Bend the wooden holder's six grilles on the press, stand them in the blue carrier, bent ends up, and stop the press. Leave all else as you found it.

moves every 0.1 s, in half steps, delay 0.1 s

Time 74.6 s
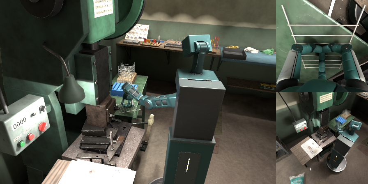C528 R485738622498600499481499402001t500493637i507504637m491505637e530687559

R500464500
R500478500
hold
hold
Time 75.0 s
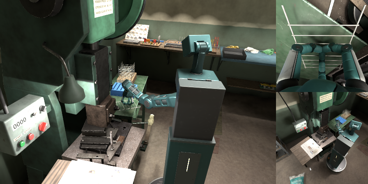C528 R485731622497600499481499402001t500493637i507504637m491505637e529686560

hold
R500498500
hold
hold
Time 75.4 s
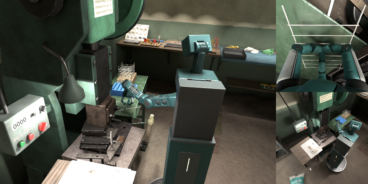C528 R485731622498600499481499402001t500493637i507504637m491505637e529686560

hold
hold
hold
hold
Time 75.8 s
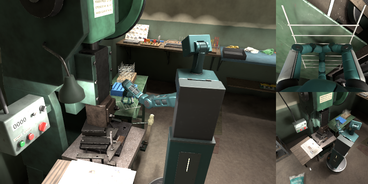C528 R485731622498600499481499402001t500493637i507504637m491505637e529686560

hold
hold
hold
hold
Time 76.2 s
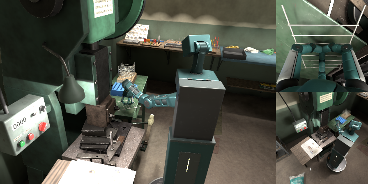C528 R485731622498600499481499402001t500493637i507504637m491505637e529686560

hold
hold
hold
hold
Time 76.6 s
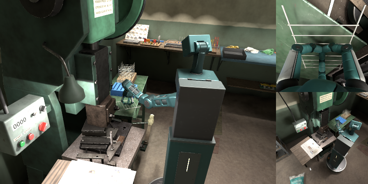C528 R485731622498600499481499402001t500493637i507504637m491505637e529686560

hold
hold
hold
hold
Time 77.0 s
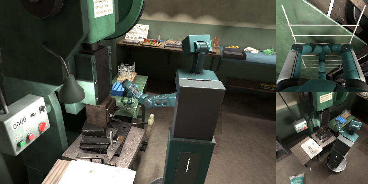C528 R485731622498600499481499402001t500493637i507504637m491505637e529686560

hold
R501498498
R498494489499496502500
R497486478499492502500
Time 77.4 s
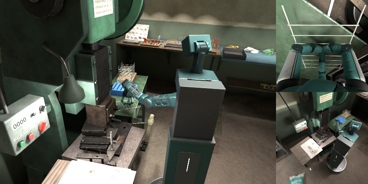C528 R485731622498600499481499402001t500493637i507504637m491505637e529686560

R496476455499486502500
R495466434498480503500
R495462419498474503500
R500464410499472504500
